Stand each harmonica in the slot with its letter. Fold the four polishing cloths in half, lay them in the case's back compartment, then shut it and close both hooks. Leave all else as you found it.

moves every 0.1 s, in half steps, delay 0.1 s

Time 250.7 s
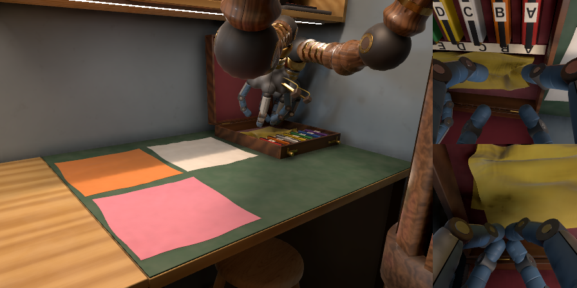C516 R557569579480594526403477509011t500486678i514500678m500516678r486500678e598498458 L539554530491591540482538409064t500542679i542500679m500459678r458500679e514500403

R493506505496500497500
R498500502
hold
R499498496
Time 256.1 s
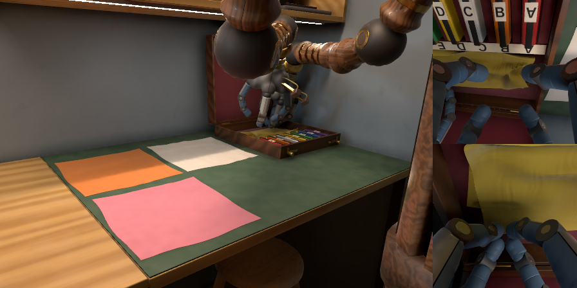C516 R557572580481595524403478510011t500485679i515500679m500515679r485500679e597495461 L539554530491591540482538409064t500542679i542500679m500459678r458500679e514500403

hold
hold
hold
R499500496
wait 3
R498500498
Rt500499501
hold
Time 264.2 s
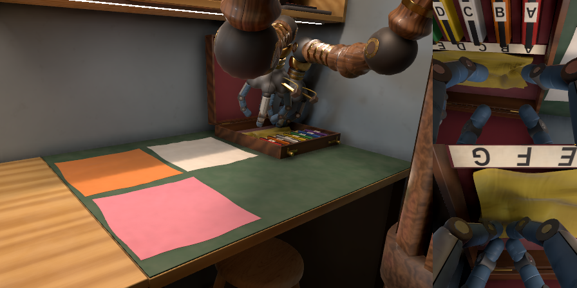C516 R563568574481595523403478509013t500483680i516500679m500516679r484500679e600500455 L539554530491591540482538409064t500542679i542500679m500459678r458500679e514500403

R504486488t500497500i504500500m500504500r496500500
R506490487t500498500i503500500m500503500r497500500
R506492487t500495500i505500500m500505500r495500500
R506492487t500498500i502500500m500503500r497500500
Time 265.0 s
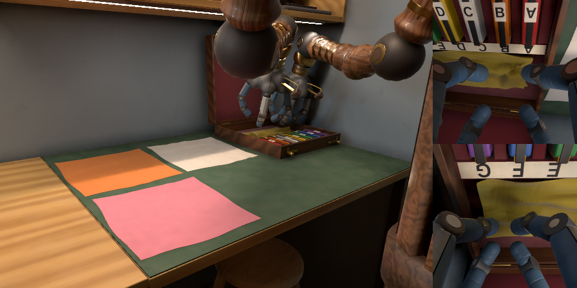C516 R566564569481595524403478510029t500476679i524500678m500524679r476500679e602503450 L539554530491591540482538409064t500542679i542500679m500459678r458500679e514500403

R506492489t500494500i506500500m500506500r494500500
R506490487t500497500i503500500m500503500r497500500
R506492485t500494500i507500500m500506500r494500500
R506492485t500498500i503500500m500503500r497500500
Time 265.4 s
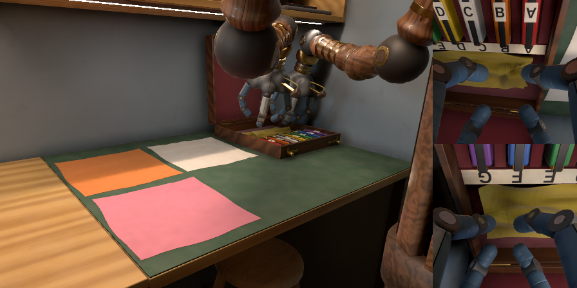C516 R567563567481595524403478510040t500470679i529500678m500529679r471500679e603504448 L539554530491591540482538409064t500542679i542500679m500459678r458500679e514500403

R506492487t500494500i506500500m500506500r494500500
R506492489t500497500i503500500m500503500r497500500
R505494491t500496500i505500500m500505500r495500500
R503496492
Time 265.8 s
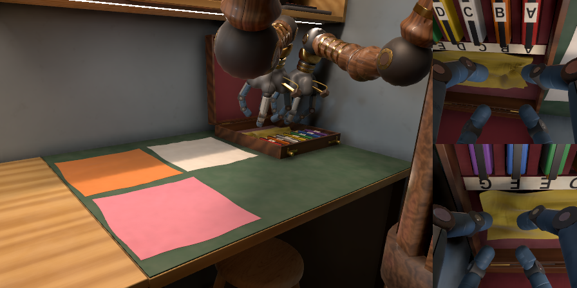C516 R569562565481595524403478510050t500465679i534500678m500534679r466500679e604505446 L539554530491591540482538409064t500542679i542500679m500459678r458500679e514500403

Rt500498500
hold
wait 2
L498500498
L498502498
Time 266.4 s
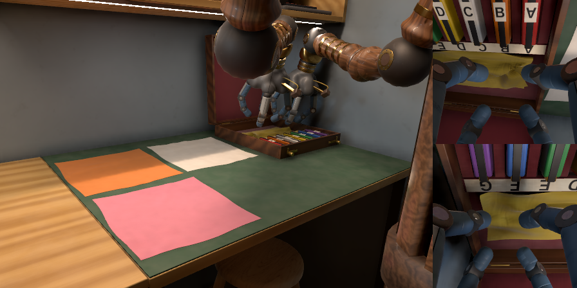C516 R569562564481595524403478510055t500463679i537500678m500537679r463500679e605505445 L539554530491591540482538409064t500542679i542500679m500459678r458500679e514500403

R499496496498500500500 L497508495498500498500
R497498495 L495512493496500497500
R495498495496500499500 L491516493494500497500
R495498491494500497500t500499500i501500500m500501500r499500500 L489518492490500497500
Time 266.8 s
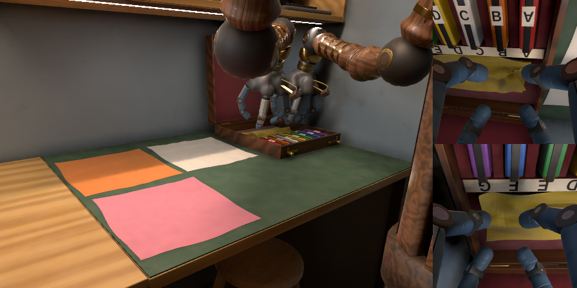C516 R569562564481596523403478510055t500463679i537500678m500537679r463500679e604505446 L539556529492592538483536408064t500542679i542500679m500459678r458500679e514500403

R492498489492500497500 L481516489487498494500
R488500484491498495500t500498500i502500500m500502500r498500500 L474512484485498492500
R483500479489498494500 L467512477483500489500
R476500472489500494500t500498500i502500500m500503500r497500500 L463508476483500491500t500501500i501500500m500499500r499500500
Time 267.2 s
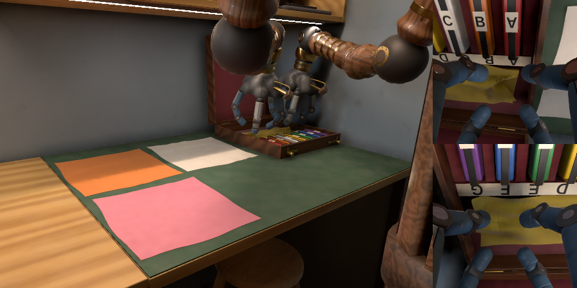C516 R567562561484597517402482511058t500461679i539500678m500539679r461500679e603504448 L534561527496596528485527405064t500542679i542500679m500459678r458500679e512499405

R467500467490500497500m500502500r498500500 L458504473485500494500
R459498463492500497500t500498500i503500500m500502500r498500500 L452504470489500494500t500501500i502500500m500498500r498500500
R452498458494500497500 L450502470493500495500t500501500
R448498458494500499500t500498500m500502500r498500500 L448500470494498497500t500501500m500498500r498500500
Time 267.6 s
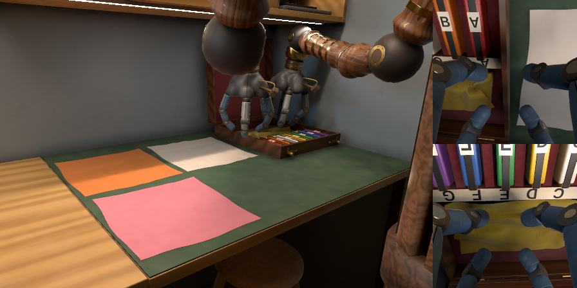C516 R559562554487599510402486512062t500459679i541500678m500541679r459500679e600503448 L525562521502598518486518403066t500543679i543500679m500457678r457500679e509499405

R446500457494498499500 L448500468494498499500t500501500i501500500
R446498457494498499500t500498500i502500500m500502500r498500500 L448502470494500499500t500501500i501500500
R446498457494500499500 L448502470494500497500
R446498459494500499500 L446502469494500497500
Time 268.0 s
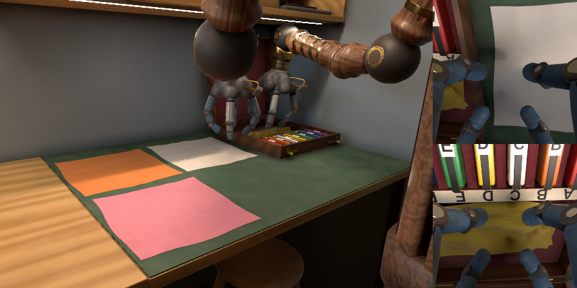C516 R547563545488599506402487512066t500457679i543500678m500543679r457500679e597504445 L513563514503599514487515402069t500544679i544500679m500456678r456500679e505501400

R444500459m500501500 L448500472496500497500
R444500459496500499500t500499500i501500500m500501500r499500500 L450500472496500497500
R444498459494500499500 L450500472496500499500
R443498461494500499500 L450500472496500499500t500501500i501500500m500499500r499500500
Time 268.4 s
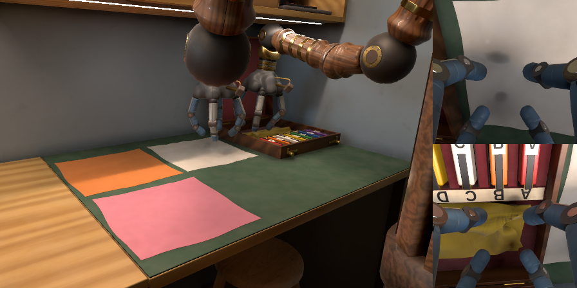C516 R535563536489599502401489513068t500456679i544500678m500544679r456500679e594504443 L502563508506599511487512402069t500544679i544500679m500456678r456500679e502503396

R443500461494500499500 L450500472
R443498461494500499500t500499500i501500500m500501500r499500500 L452500472498500498500
R445496461496500499500 L452500472496500497500
R445500461496498499500 L451500474
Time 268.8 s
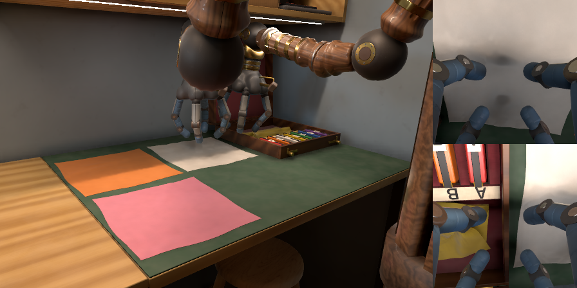C516 R522563528490599498401490513070t500455679i545500679m500545679r456500679e589502443 L491563502507599509488510401071t500545679i545500679m500455679r455500679e499504392

R447502463494498499500 L453502475498500500500
R451502466494500499500m500501500r499500500 L455504475496500499500
R460504472496502499500 L465506480
R473512480498502500500e478492499 L474510486498502500500
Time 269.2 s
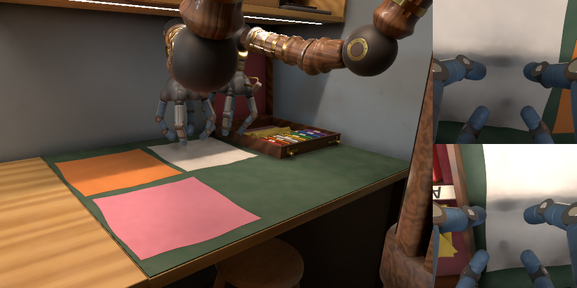C516 R510564520491599494401492513071t500455679i545500679m500545679r455500679e584500443 L480564497508599507488508401071t500545679i545500679m500455679r455500679e497505390

R484516487500502500500 L483514491
R491518493500502500500 L489516494500502500500
R495516495500504500500 L493514495500504500500
R497514495 L495512495
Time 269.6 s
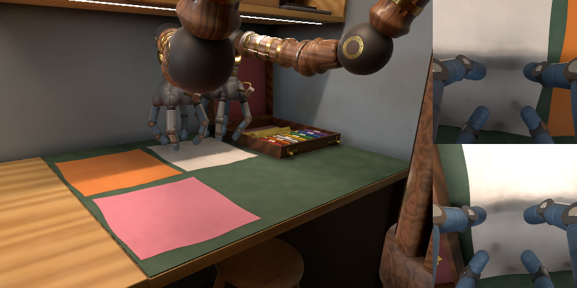C516 R506568518492599494401493515071t500455679i545500679m500546679r454500679e581499442 L476568495509599506486508401071t500545679i545500679m500455679r455500679e495505389

R498510498 L498508498
R498504498 L500504498
R500500498
hold
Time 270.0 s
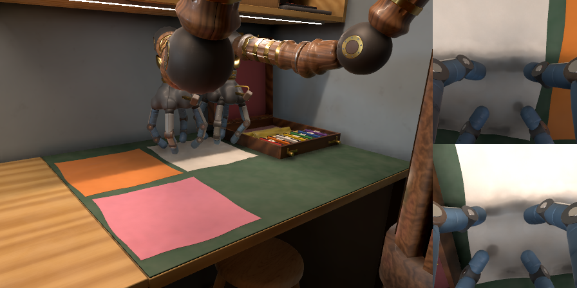C516 R506570517492599494402493516072t500455679i545500679m500546679r454500679e580499442 L476570495509599506485508401071t500545679i545500679m500455679r455500679e495505389

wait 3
R504498501 L502498500
hold
hold
L502498498
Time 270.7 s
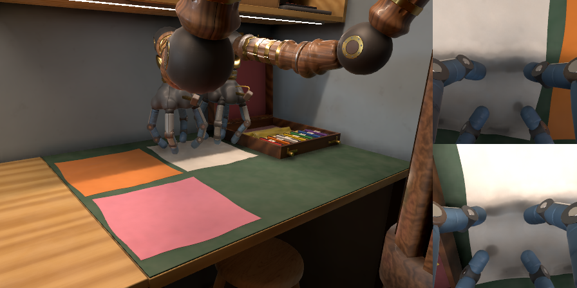C516 R506570517492599494402493516072t500455679i545500679m500546679r454500679e581499442 L476570495509599506485508401071t500545679i545500679m500455679r455500679e495505389

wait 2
R502500498 L502500498
R502502500 L502504500
R500508500 L500508500
R500512500 L500510500
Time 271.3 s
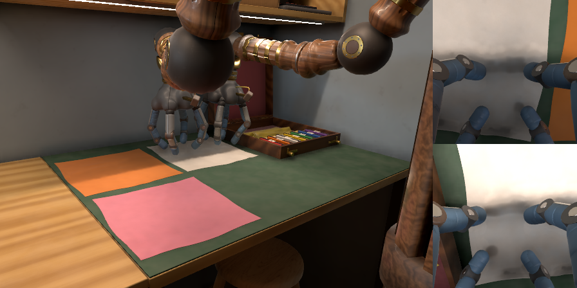C516 R506571518492599494402493516072t500455679i545500679m500546679r454500679e581499443 L476571495509599506485508401071t500545679i545500679m500455679r455500679e495505389

R500512500 L500514500
R500512502 L500512500
R500510500 L500508498
R500504498 L500504498
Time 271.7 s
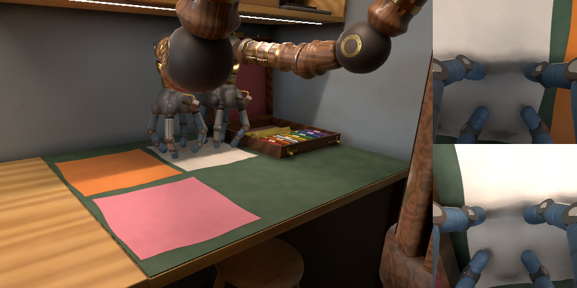C516 R506574518492599494402493516072t500455679i545500679m500546679r454500679e580499443 L476574496509599506485508401071t500545679i545500679m500455679r455500679e495505390

hold
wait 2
R502500498 L502500500
R502502498 L502502500
R502504498 L502504498
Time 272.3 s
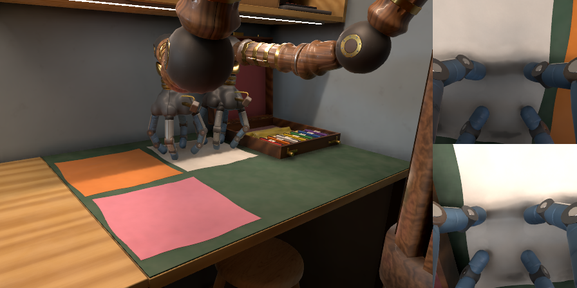C516 R506574518492599494402493516072t500455679i545500679m500546679r454500679e580499443 L476574496509599506485508401071t500545679i545500679m500455679r455500679e495505390

R500504498 L502504498
R500504498t500499500
R500504498500500502500
hold
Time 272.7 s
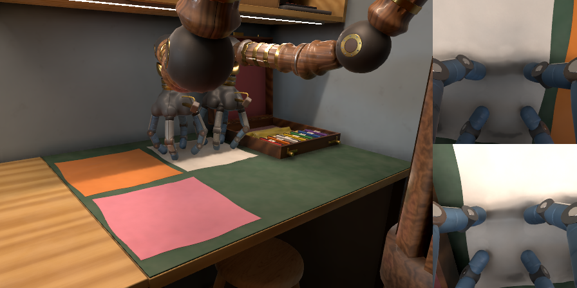C516 R505575518492600494402493516072t500454679i545500679m500546679r455500679e580498443 L476575496508599506485507401071t500545678i545500679m500455679r455500678e495504390

R502504498 Lt500501501
hold
Lr499501501
hold
Rt500499501r499500501
hold
Rt500501500i499500500m500498500r501500500 L500504498t500498500i498500500m500502500r502500500
R502506500t500504499i494500498m500493498r506500498 Lt500495498i493500498m500506498r507500498
R502506502t500507498i489500497m500488497r511500497 L498506500t500492498i489500497m500511497r511500497
R501504504t500507498m500490497 L496504501t500492498i490500497r510500497
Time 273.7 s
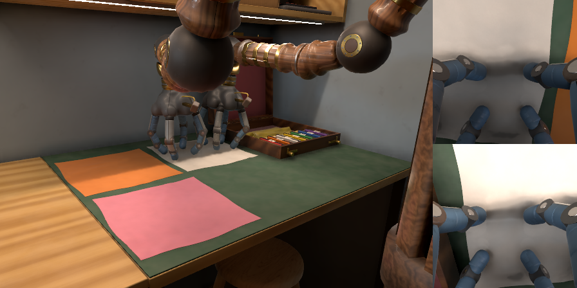C516 R506575518492600494402493516069t500455678i544500678m500544678r456500678e580499443 L476575496508599506485507401068t500544679i543500678m500457678r457500679e495504390

R501504504t500506498i493500498m500493498r507500498 L496502501
R500498498500500500500t500505499i495500499m500496499r505500499 L500498498500500500500t500495499i496500499m500504499r505500499
R501498496 L502498498i497500499m500504499
Rt500503500m500498500r503500500 Lt500497500i497500500r503500500
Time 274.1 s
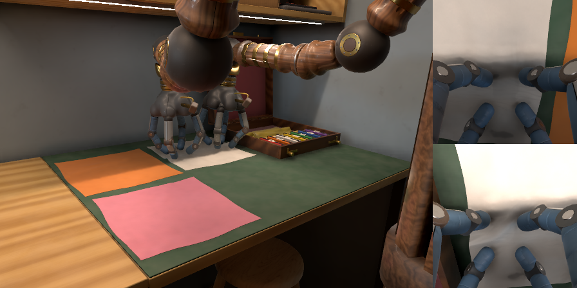C516 R506575519493600494402494517051t500463676i534500675m500533676r466500676e580498444 L475575496509599505485507401051t500536677i533500676m500466676r467500676e495504390

Rt500502500i498500500m500497500r503500500 Lt500498500i497500500m500503500r503500500
Rt500502500i498500500 Lt500498500i497500500m500503500
Rt500502500 Lt500505502i508500503m500492503r491500503
Rt500500501i501500501m500501501r498500501 Lt500508502i510500503m500490503r489500503
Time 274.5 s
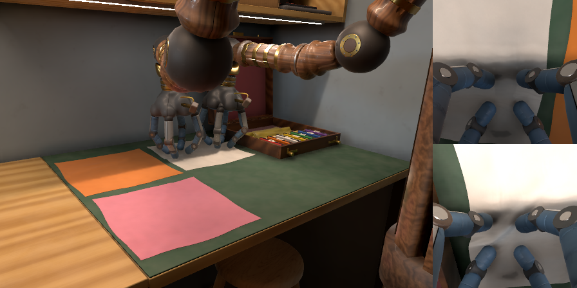C516 R506575519492600494402493516045t500466676i531500675m500530675r470500675e580498444 L475575496509599506485507401044t500533676i530500675m500470675r471500676e495504390

Ri503500502m500503502r497500502 Lm500491503
Rt500498501m500503502r496500502
Rm500503501 Lt500503502i502500501r496500502
Rt500498501i502500501m500502501
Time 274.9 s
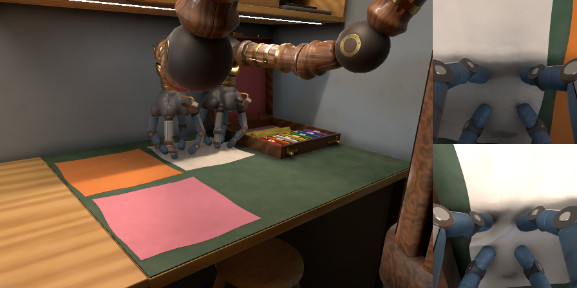C516 R506575519492600494402493516048t500465677i533500677m500533677r467500677e580498444 L475575496509599506485507401060t500539678i540500679m500460679r462500678e495504390

Rr498500501 Lt500503501r496500501
R502502498t500498501i502500501m500502501r498500501 L502504498t500503501r496500501
R502502500m500501501r499500501 L500506498t500500501i498500500m500501500r499500501
R502504500t500501500i496500499m500496499r504500499 L498508498t500498500i496500499m500503499r502500500
R504504503t500504499i491500497m500491496r508500497 L496508497t500495498i492500497m500508497r507500498
R503504505t500505499m500491496 L494508499t500493497i489500496m500511496r510501496
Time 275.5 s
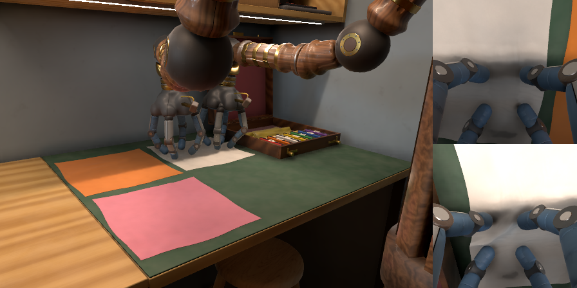C516 R506575519492600494402493517049t500465677i534500678m500534678r467500678e580498444 L475575496508600505485506401058t500538679i539500679m500461679r462499678e495504391

Ri494500498m500494498r506500498 L496508499t500494498r509501497
R501502504m500497499 L496504499
R501502504t500502500i498500500m500497500r503500500 L496504499m500502500
R501502504t500502500i498500500 L496504501t500498500i498500500r502500500
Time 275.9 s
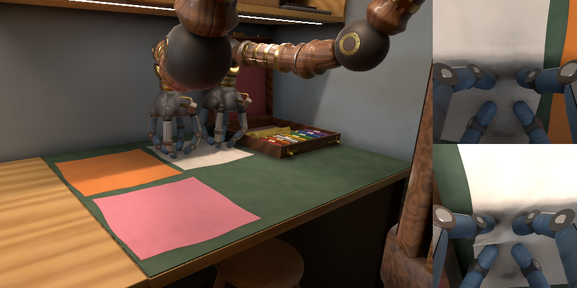C516 R506576519493600494402494517036t500470676i526500675m500525675r475500675e579498445 L474576496509600505485506401042t500533676i529500675m500471675r471500675e494504391

Rt500502500 Lt500498500m500501500
Rt500502500i498500500m500498500r502500500 L498502500m500502500r502500500
Rt500502500i498500500 Lt500498500i499500500
R500498498500500500500m500498500r502500500 L500498498500500500500t500498500i499500500m500502500
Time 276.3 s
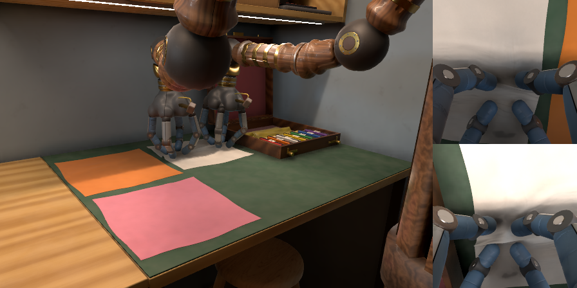C516 R506576520493600494402494517031t500472676i524500675m500523675r477500675e579498445 L473576496509600505485506401039t500531676i527500675m500472675r473500675e494504391

Rt500502500i498500500m500498500 Li498500500r501500500
Rt500502500m500498500r502500500 Lt500498500m500502500r502500500
R502498498i498500499r502500499 L502498498i498500500
Rt500502499i498500499m500498499r502500499 Lt500498500m500502500r502500500
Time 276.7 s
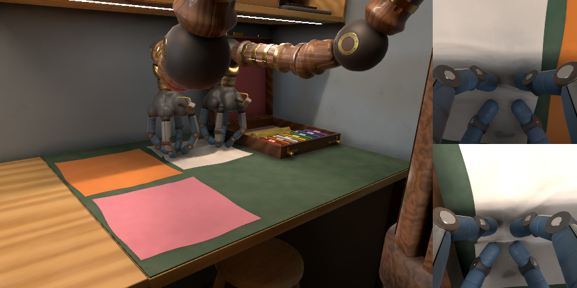C516 R506576520493600494402494517027t500474676i522500675m500521675r478500675e579498445 L473576496509600504485506401035t500529676i525500675m500474675r475500675e494504391

Rt500501500i499500500m500499500r501500500 Lt500498500i498500500r502500500
Rt500499501i502500501m500502501r498500501 Lt500499501i500500501m500500501r500500501
Rt500498502i504500502m500504502r496500502 Lt500501501i502500501m500498501r498500501
Ri504500502m500504502r496500502 Li503500502m500497502r497500502
Rt500497501i504500502m500504502r496500502 Lt500502502m500497502r497500502
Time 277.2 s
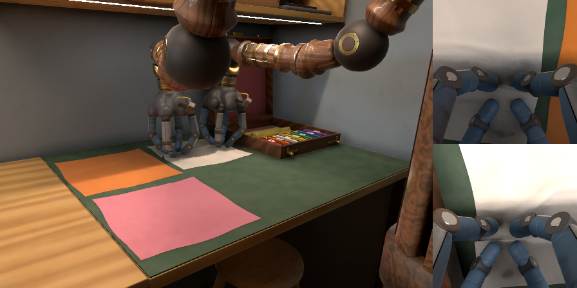C516 R506576520493600494402494517027t500475676i522500675m500521675r478500675e579498445 L473576496509600505485506401032t500527676i525500676m500475676r476500676e494504391

Rt500497502 Li503500502m500497502r497500502
Ri502500501m500502501r498500501
hold
R502502498t500497501i501500501m500502501r498500501 L502504498
R502506498i502500501m500502501r497500501 L502506498i501500501m500499501r498500502
R502508500t500499501i499500500m500499500r500500501 L500508498t500501501i499500500m500501500r500500501
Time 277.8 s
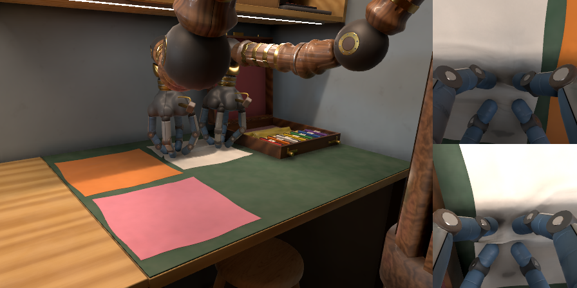C516 R506575520493600494402494517031t500474677i526500678m500525678r475500677e579498445 L473575496509600505485506401036t500527677i528500678m500472678r473500677e494504391

Rt500502499i494500497m500494497r504500498 L500512500t500497499i493500497m500507497r505500498
R502508502t500506498i489500495m500489495r509500496 L498512500t500494497i488500494m500512494r510500495
R501508504i490500495m500490495r510499496 Lt500493497i489500495m500511495r510500495
R499506506r506499497 L495510503
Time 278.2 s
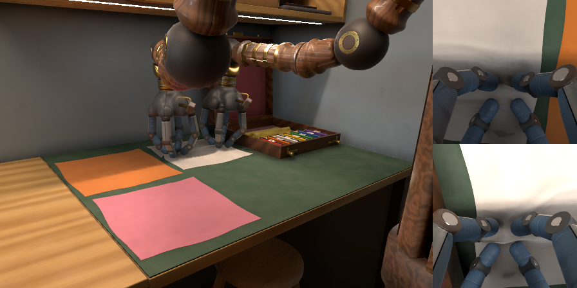C516 R507576520493600494402494517025t500476676i521500676m500521676r479501675e579497445 L473576495508600504485505401028t500525676i522500676m500477676r478500676e494503392

R499504504t500502500i497500499m500497499r503500499 Lm500502499r502500499
R499504504t500502500 L495506503t500498500m500501500r501500500
Rm500499500r501500500
R502504502i499500500m500498500r502500500 L496506501
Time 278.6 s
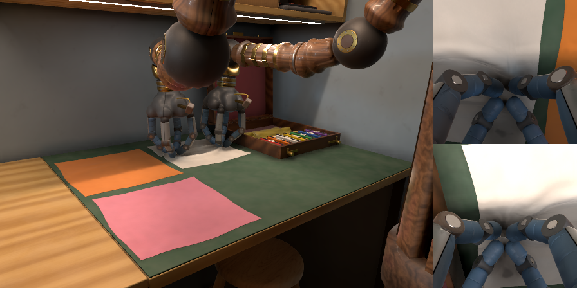C516 R506576521493600494402494517014t500481675i515500673m500515673r485500673e578497446 L472576496509600504485505401017t500520674i516500673m500484673r484500673e493503392

R501504504t500501500 L496506501t500499501i499500500m500501500r501500500
Ri498500500 L493504503
R501502504t500501501m500499500r502500500 L493504503m500501500r501500500
R499502504m500499500 L494506501t500500501i498500500m500502500r502500500
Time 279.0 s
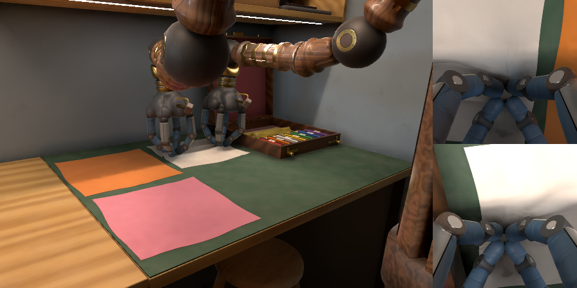C516 R507576522493600494402494517011t500483674i514500673m500513673r486500673e578496447 L471576496509600504485505401014t500518674i515500673m500484673r485500673e493503393

R499502504i498500500m500498500 Lt500500501
R499504504t500501500m500497499r502500499 L496504501t500500501
R499504504i498500499 L494504501t500500501i498500500m500501500r502500500
R499504504i498500499r503500499 L494506501t500499501m500501500
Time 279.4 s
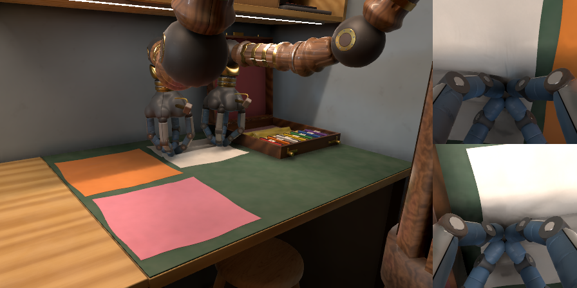C516 R507576523493600494402494517008t500485674i513500673m500512673r487500673e578496448 L471576496509600504485506401011t500517674i514500673m500486673r486500673e493503393

R501502504i498500499 L494506501m500502500
Rt500500501 Li498500499r502500499
Lt500500501m500502499
R500502500t500500501i498500499m500497499 Lm500502499
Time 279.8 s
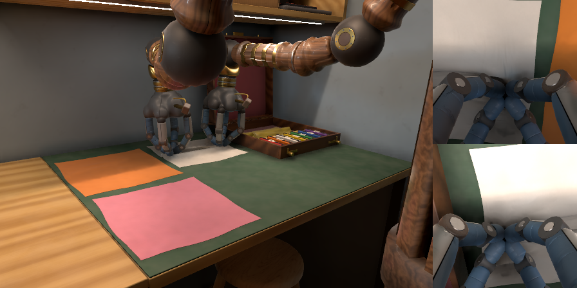C516 R507576523493600494402494517007t500486674i512500673m500512673r488500673e578495448 L470576496509600504485506401008t500515674i513500673m500487673r487500673e492502393

Lt500500501i498500499
Ri497500499
Rt500501500r503500499
Rm500497499 Li498500499m500502499r502500499
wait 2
Rm500496498 L498504500
Lr502500500
R500500500 L498502500
hold
Ri496501498 L500500500t500499500i497500499r502500499
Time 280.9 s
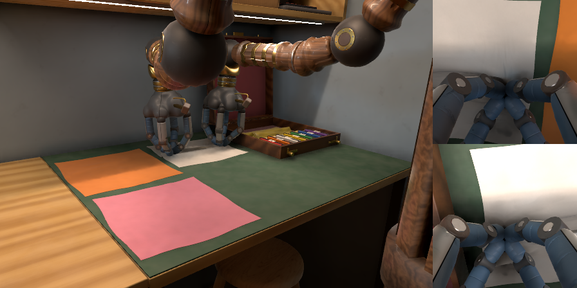C516 R507576524493600494402494517005t500487674i512499674m500511674r489499674e578496448 L470576497509600504485506401007t500514674i512500673m500487673r488500673e492502393

R500498498 L500498498m500503499
L500498498
R500498498i497501499 Lr503500499
Li497500499
Rr503501498
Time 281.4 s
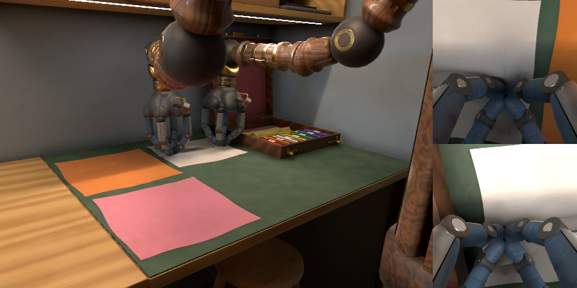C516 R506576524493600494402494517005t500486675i512499674m500511674r488499674e578496448 L470576497509600505485506401007t500514675i512500674m500488674r489500674e492503393

Rt500502500i496501498 Lt500498500m500503499
hold
Rr504501498 Lr503500498
Rt500502499m500496498 Lt500498499i496500498m500504498r504500498
Rm500495498
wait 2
R500498498i495500498 L500498500
R500496498r505500498 L500496498
Rt500502499 L502496498
R502496498 L502496498t500498499
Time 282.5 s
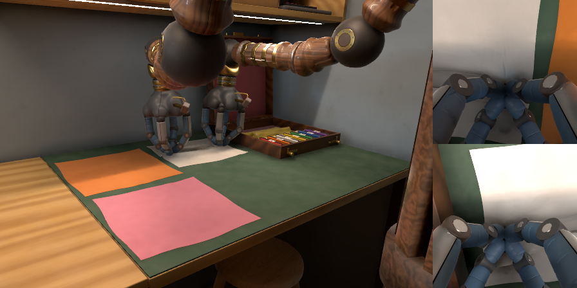C516 R506576524493600494402494517004t500487675i511499674m500511674r488500674e578496448 L469576497509600505485506401006t500514675i511501674m500488674r489501674e492503393

R502494498
Rt500503499 L502494498
R502496498 L502494498
R502494498m500495497
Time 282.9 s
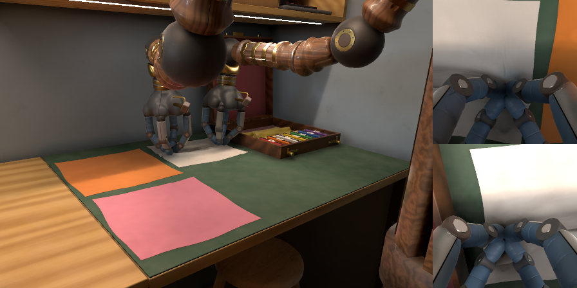C516 R506575524493600494402494517005t500487675i511499675m500511675r489499675e578496447 L470575497509600505485506401006t500513675i511501674m500488674r489501674e492503392

Rt500498503i503501504m500503504r497501504 L500496498
Rt500499503 Lt500506504i509499505m500491505r491499505
Rt500501502i501500503m500501503r499500503 Lt500502504i505499505m500496505r496499505
Rt500503501i497500501m500497501r503500501 Lt500500503
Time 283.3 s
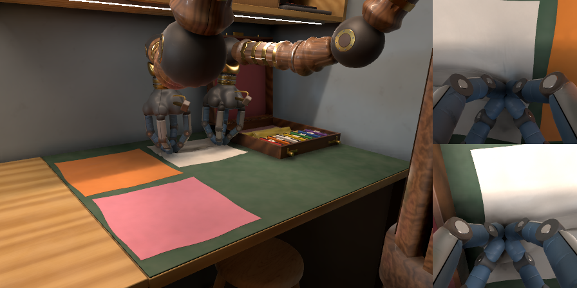C516 R506575524493600494402494517009t500486678i514500678m500514678r486500678e578496447 L469575497509600505485506401008t500515676i512500675m500487675r488500675e492503392

Rt500504500i496500500m500496500r504500500 Lt500496500i498500501m500502501r502500501
Rt500505500i495500500m500495500r505500500 Lt500494500i496500500m500504500r505500500
Rt500506500i494500500m500494500r506500500 Lt500495500i496500500m500505500r505500500
Rt500506499i493500499m500493500r507500499 Lt500495500i496500500m500505500r505500500
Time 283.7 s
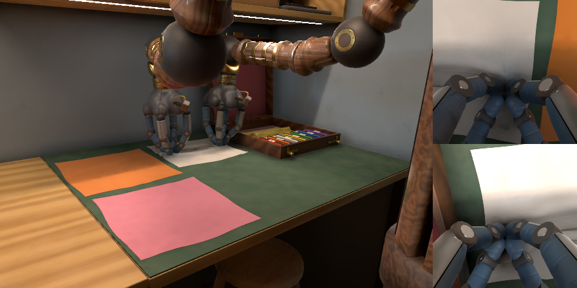C516 R506575524493600494402494517004t500488680i513500680m500512680r487500680e578496447 L469575497509600505485506401008t500513679i515500679m500485679r486500679e492503392

Rt500508499i490500500m500491500r509500500 Lt500494499i495500500m500505500r506501499
Rt500509499i489500498m500490498r510500499 Lt500493499i494500499m500506499r507501499
R503500496t500509496i488500494m500487495r510500495 L500496498t500493499i493500499m500508500r509501500
R502500498t500511493i485500493m499484493r513500494 L500494498t500496500i498501499m500504500r506501500
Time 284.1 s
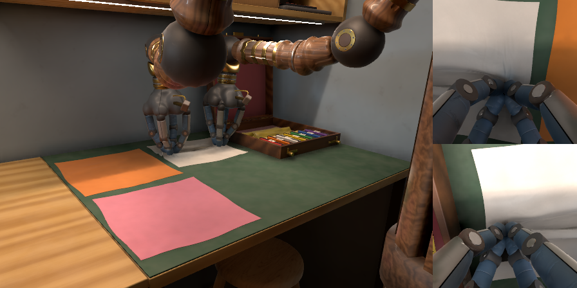C516 R506574524493600494402494517003t500489683i512500684m501512684r490500683e578496447 L469575497509600505485506401002t500509680i513499680m500488681r488499681e492503392

R502494498t500505495i490500494m500488494r510500494 L502490498t500507499i501501498m500499497r498501496
R500488498t500506496i492500495m500492495r507500496 L502486498t500498497i495501498m500504497r504501494
R500486498t500497498i502500496m500504498r494500499 L502484498t500503497i500500498m500498497r499500495
R500486498t500504497i497501495m500497495r503500496 L502486500t500500499i498500499m500500499r501500499
